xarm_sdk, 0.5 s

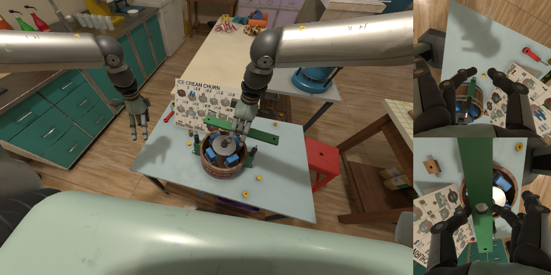R 497 -75 283, -2 1 -100, -98 22 2, 35, tips 0 -28 145, 23 78 145, 0 25 146, -23 78 145. L 502 352 242, -2 0 -100, 98 18 -1, 19, tips 0 19 145, 23 -101 131, 0 -17 146, -23 -101 131. Base. Camera 126 12 736, 55 8 -83, 14 -99 0
right.set_servo_cartesian([496.8, -75.2, 283.1, 178.6, 0.2, -102.5])
right.set_gripper_position(239)
right.move_thumb(0.0, -28.1, 144.5)
right.move_index(23.0, 77.8, 145.2)
right.move_middle(0.0, 25.0, 146.3)
right.move_ring(-23.0, 77.8, 145.2)
left.set_servo_cartesian([501.6, 352.0, 242.4, -179.2, -0.4, 100.1])
left.set_gripper_position(127)
left.move_thumb(0.0, 19.3, 144.7)
left.move_index(23.0, -100.6, 131.0)
left.move_middle(0.0, -17.2, 146.2)
left.move_ring(-23.0, -100.9, 130.7)
base.move(0.0, 0.0, 0.0)

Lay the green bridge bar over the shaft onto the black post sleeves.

right.set_servo_cartesian([477.9, -22.0, 262.4, 178.4, 0.3, -96.6])
right.set_gripper_position(138)
right.move_thumb(0.0, -4.7, 136.7)
right.move_index(23.0, 77.7, 145.3)
right.move_middle(0.0, -9.2, 131.3)
right.move_ring(-23.0, 77.7, 145.3)
left.set_servo_cartesian([501.5, 352.4, 242.2, -179.2, -0.4, 100.1])
left.set_gripper_position(131)
left.move_thumb(0.0, 19.8, 144.6)
left.move_index(23.0, -102.9, 128.8)
left.move_middle(0.0, -17.6, 146.3)
left.move_ring(-23.0, -102.6, 128.7)
